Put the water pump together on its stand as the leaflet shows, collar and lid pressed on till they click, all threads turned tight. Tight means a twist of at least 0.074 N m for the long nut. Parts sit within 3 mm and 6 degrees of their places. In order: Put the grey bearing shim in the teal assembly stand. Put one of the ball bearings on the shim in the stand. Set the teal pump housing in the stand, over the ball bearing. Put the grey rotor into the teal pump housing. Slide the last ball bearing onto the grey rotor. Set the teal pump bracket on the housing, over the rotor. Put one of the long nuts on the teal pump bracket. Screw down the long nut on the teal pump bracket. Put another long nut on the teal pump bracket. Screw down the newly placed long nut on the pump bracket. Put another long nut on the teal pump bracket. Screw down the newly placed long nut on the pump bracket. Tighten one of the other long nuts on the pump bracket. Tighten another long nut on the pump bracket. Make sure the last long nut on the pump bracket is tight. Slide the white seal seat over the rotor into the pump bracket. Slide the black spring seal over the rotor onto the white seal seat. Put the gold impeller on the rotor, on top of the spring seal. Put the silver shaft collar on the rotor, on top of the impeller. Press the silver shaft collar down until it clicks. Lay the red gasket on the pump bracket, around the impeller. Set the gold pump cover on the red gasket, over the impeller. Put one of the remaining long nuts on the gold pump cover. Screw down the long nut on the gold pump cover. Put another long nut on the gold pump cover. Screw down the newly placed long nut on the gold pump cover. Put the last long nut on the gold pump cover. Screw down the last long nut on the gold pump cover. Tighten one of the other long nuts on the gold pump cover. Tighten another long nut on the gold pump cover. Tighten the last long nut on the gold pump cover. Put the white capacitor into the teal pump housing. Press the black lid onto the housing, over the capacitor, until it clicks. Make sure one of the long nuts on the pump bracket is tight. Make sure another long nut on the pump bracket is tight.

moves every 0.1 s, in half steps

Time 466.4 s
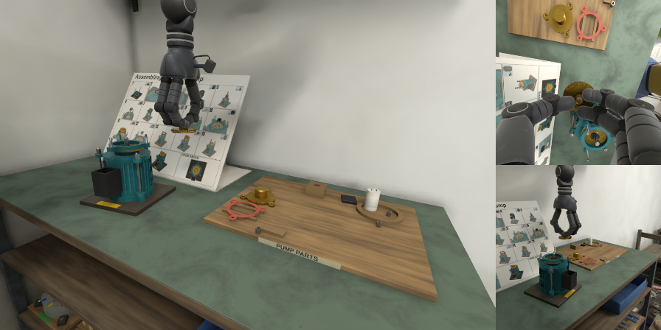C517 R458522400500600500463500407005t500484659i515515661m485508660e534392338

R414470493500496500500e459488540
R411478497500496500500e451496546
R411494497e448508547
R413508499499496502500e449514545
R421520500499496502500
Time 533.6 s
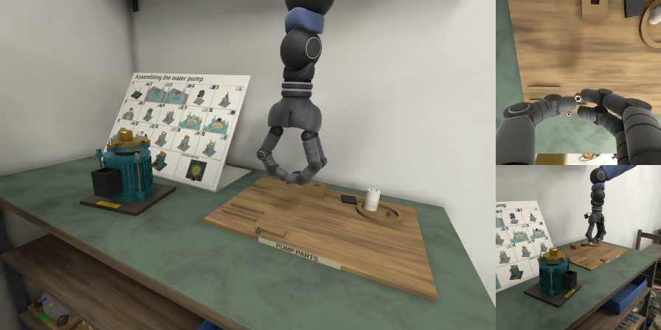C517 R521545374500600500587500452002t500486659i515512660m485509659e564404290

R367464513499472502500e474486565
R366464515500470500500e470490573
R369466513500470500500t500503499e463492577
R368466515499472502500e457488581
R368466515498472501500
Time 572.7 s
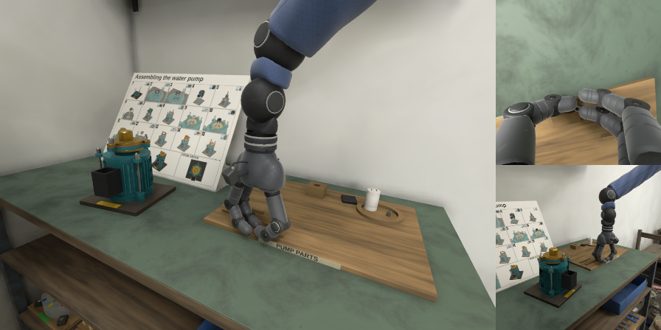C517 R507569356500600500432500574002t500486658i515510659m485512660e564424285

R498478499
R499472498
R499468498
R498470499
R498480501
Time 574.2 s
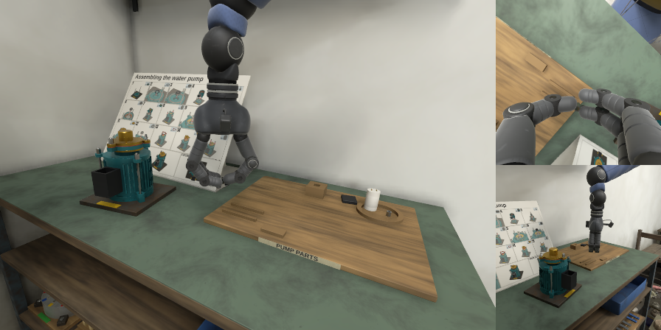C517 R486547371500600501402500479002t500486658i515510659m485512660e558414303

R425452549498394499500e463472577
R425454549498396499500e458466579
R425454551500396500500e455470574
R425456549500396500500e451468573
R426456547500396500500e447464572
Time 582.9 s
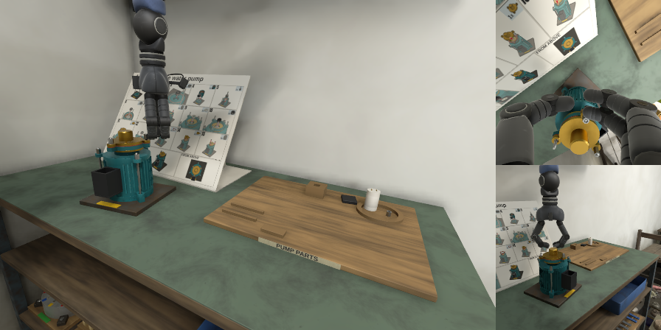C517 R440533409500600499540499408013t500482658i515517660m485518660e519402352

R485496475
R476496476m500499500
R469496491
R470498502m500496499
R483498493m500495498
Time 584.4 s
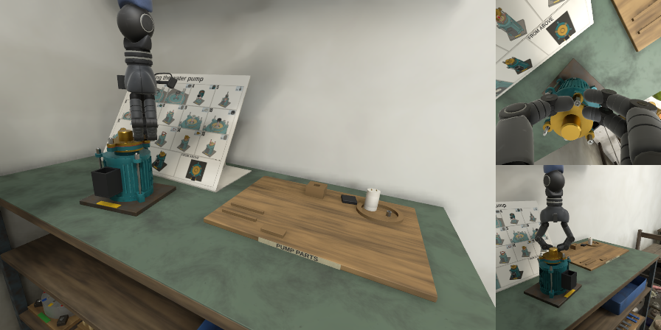C517 R435533401500600500540500408014t500481659i515517660m485517660e519403352

R503496497
R515496505
R522498502e515494490
R525498493t500502499
R525498478t500503499
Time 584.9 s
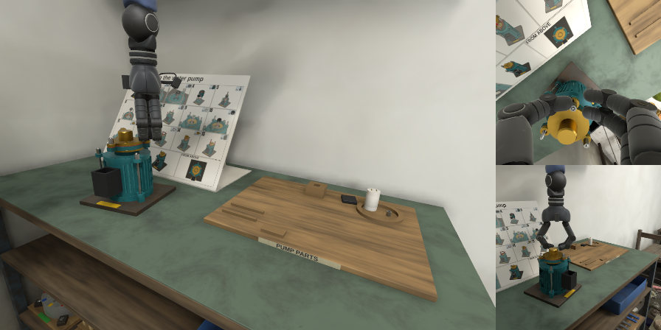C517 R438532402500600500540500408016t500479659i515517660m485517660e522401350

R515498500
R499498552t500504499
R490498564t500501499
R489498522t500499500
R488498484
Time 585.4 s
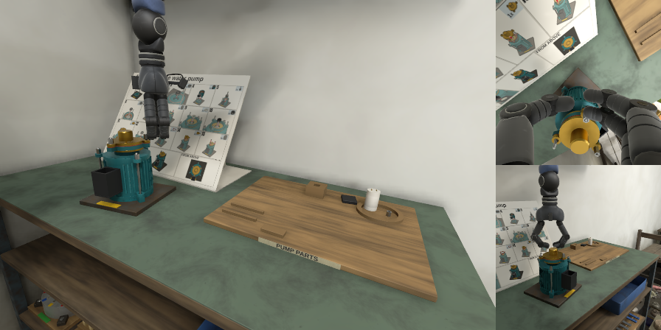C517 R440533409500600499540499408013t500482658i515517660m485519660e519402352

R480496475
R472496483m500498500
R468496497m500496499
R473498492
R483498466m500495498
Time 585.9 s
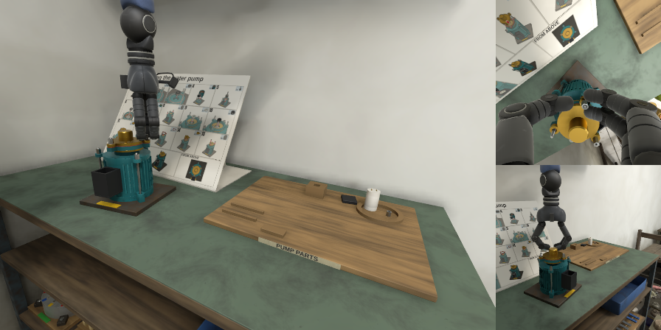C517 R434532405500600500540500408014t500481658i515517660m485519661e517403354

R497498462e515498490
R511498484m500500499
R518496503m500501500
R522498502
R526498491m500501501
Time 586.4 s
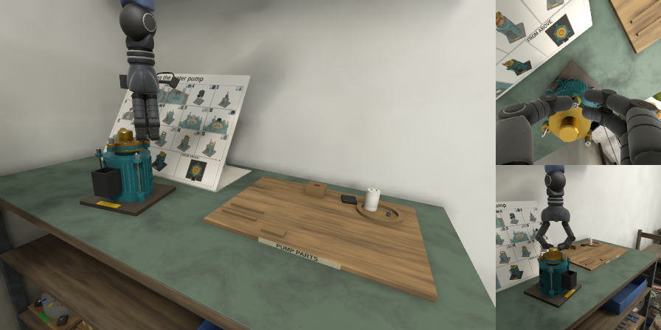C517 R437532402500600500540500408015t500479659i515517660m485517659e520402351

R523498478t500502499
R515498500t500503499
R499498554
R490498564
R488500519t500499500
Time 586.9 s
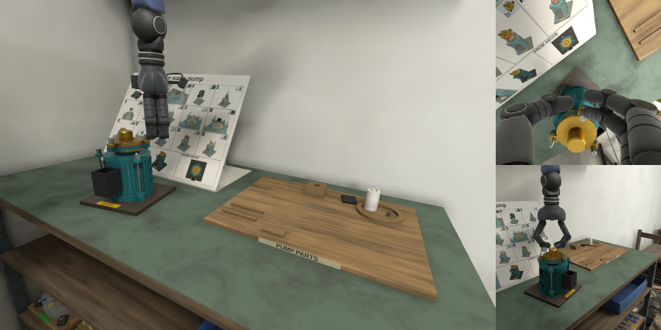C517 R440532408500600499540500408014t500482658i515517660m485519661e519402352

R488498484t500499500
R480496475m500498499e499500502
R474496484e489500509
R470496497e483502516
R474498490m500496498
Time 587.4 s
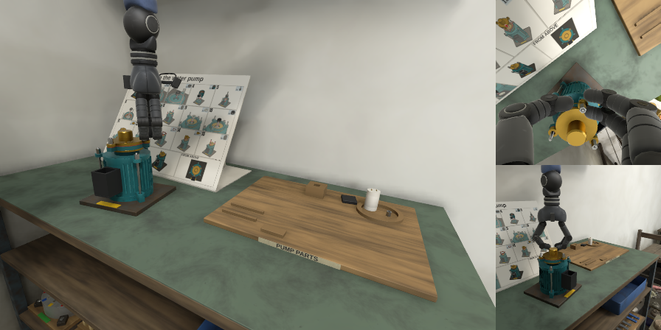C517 R436532406500600500540500408015t500481658i515517660m485521661e518402353

R483498466m500495498
R499498462
R511496484m500500501
R518496501m500501501
R522498502
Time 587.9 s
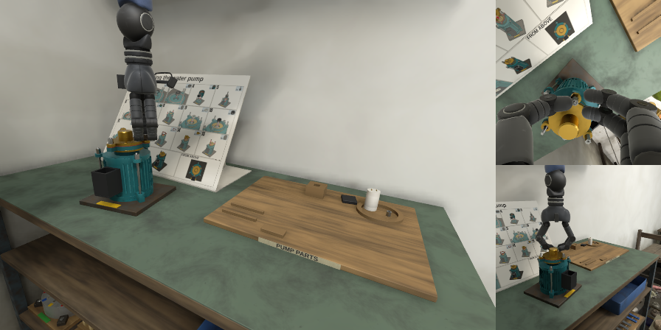C517 R436532402500600500540500408015t500479659i515517660m485517660e520402352

R523498492t500502499
R523498480t500503499
R514498502
R499498552t500504499
R490498564t500501500
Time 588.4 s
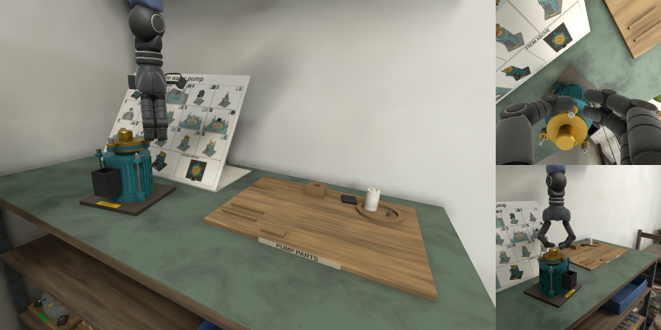C517 R440532405499600500540500408013t500482658i515517660m485517660e521402351

R489498522e488500511
R488496484t500499500e502496499
R481496473
R474496476
R475498478m500498499
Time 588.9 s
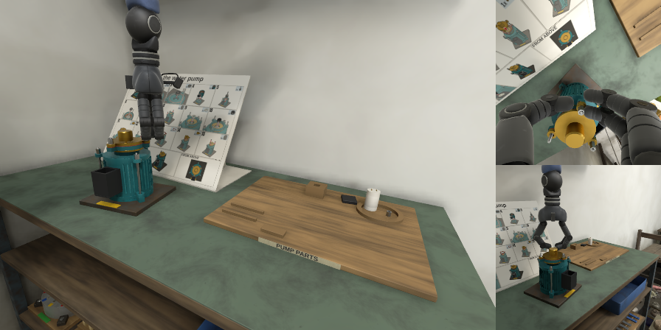C517 R437532405500600500540500408014t500481658i515517660m485519661e519402352

R482498484
hold
hold
hold
hold
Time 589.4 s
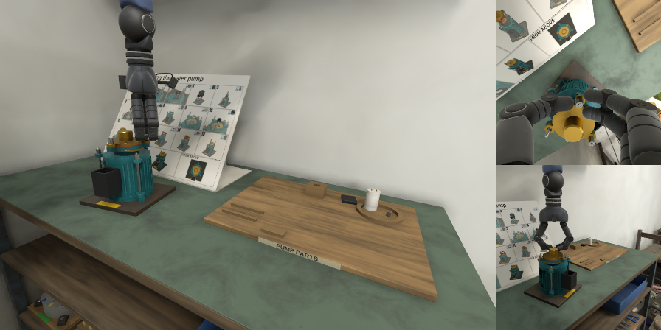C517 R435533403500600500540500408013t500481658i515517660m485518660e519402353

R492496485
R489494474
R498496487
R512498503
R522498504
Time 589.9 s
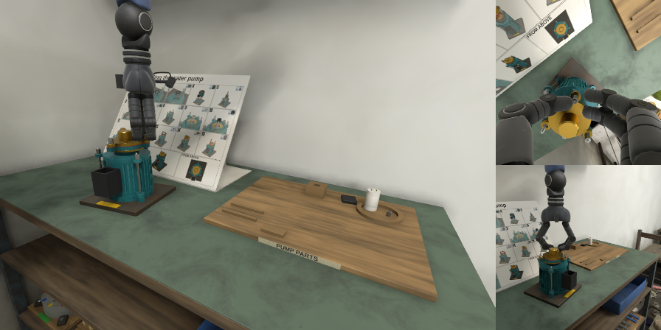C517 R435532401500600500540500408015t500479659i515517660m485518660e519402352

R526498497t500502499
R525498485t500503499
R520498483
R507498527t500504499
R494498569t500503499e469498528
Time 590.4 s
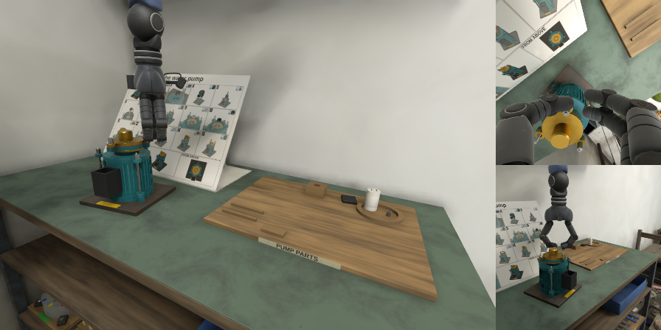C517 R441532402500600500540500408013t500482659i515517660m485518660e523402349

R488498547t500500499
R488498499t500499500
R485496475
R478496477t500499501
R473496492
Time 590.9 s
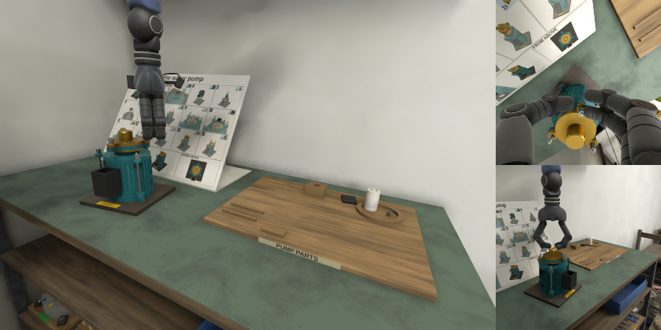C517 R438532406500600500540500408014t500482658i515517660m485519661e519402352

R471496500
R477498481m500496498
R489498459
R505498470m500498499
R514496494m500500501
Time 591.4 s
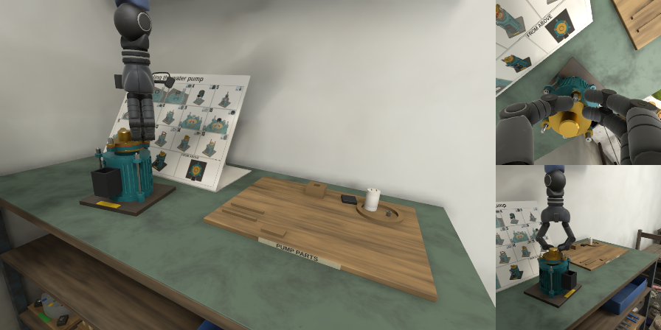C517 R434532401500600500540500408014t500480659i515517660m485517659e519402352

R522498504
R525498499t500502499m500501500
R525498485t500503498
R520498483
R507498525e494496507
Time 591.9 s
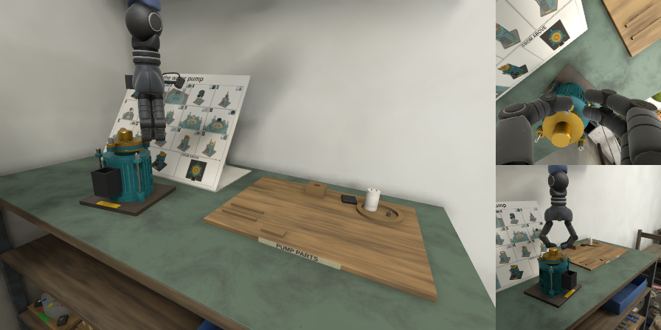C517 R441532400500600500540500408014t500480659i515517660m485518660e524402348

R492498569t500502499
R488496549t500500501
R488498499
R487496475
R478496477m500499500
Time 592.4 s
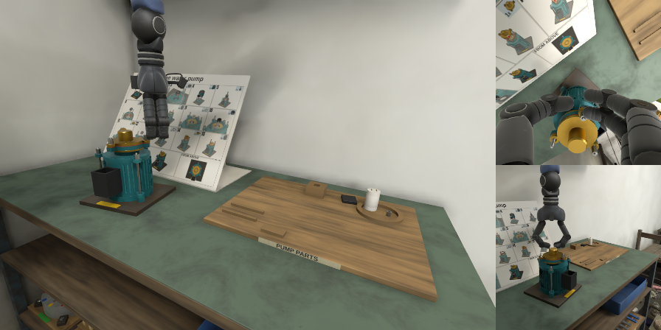C517 R440532407500600500540500408014t500481659i515517660m485519660e520401351

R466496488m500498500
R469498499
R481498492m500496499
R497498480m500495498
R505498483
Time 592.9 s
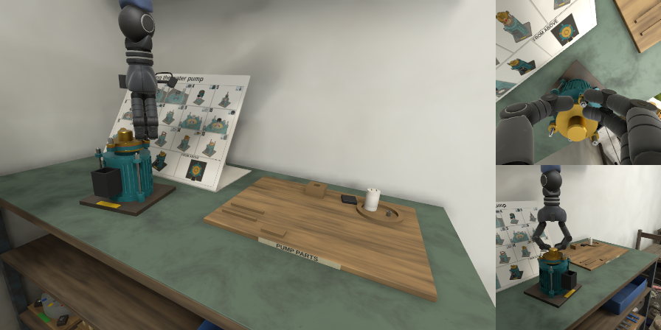C517 R435532404500600500540500408013t500481659i515517660m485517660e518402353

R503498490m500500499
Rm500501500
hold
hold
hold
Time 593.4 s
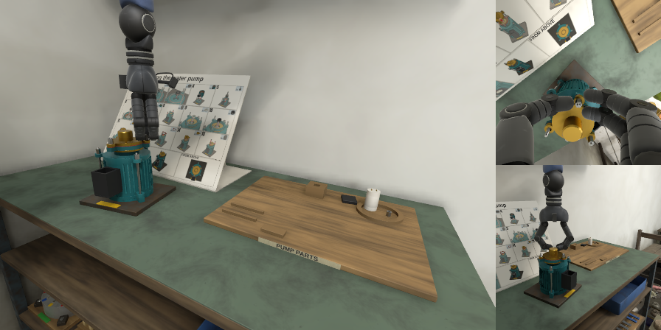C517 R435532403500600500540500408013t500481659i515517660m485517660e519402352

R492496485
R488496476
R496498486
R510498503t500501499
R521498506
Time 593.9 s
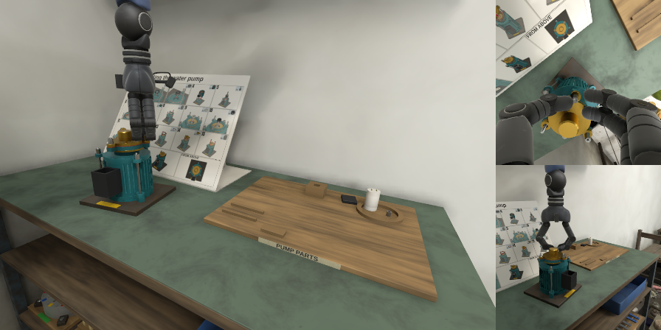C517 R435532401500600500540500408015t500480660i515517660m485517660e519402352

R525498499t500502498
R525498485
R520498483t500503498
R507498525e494498507
R492498569e466496530
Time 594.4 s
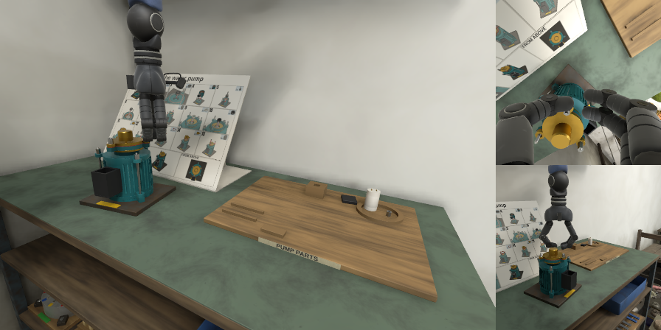C517 R441532402499600500540500408013t500482658i515517660m485517660e523402349

R488498549t500500501
R488498497t500499501
R485496475m500499500
R476496476
R462496487
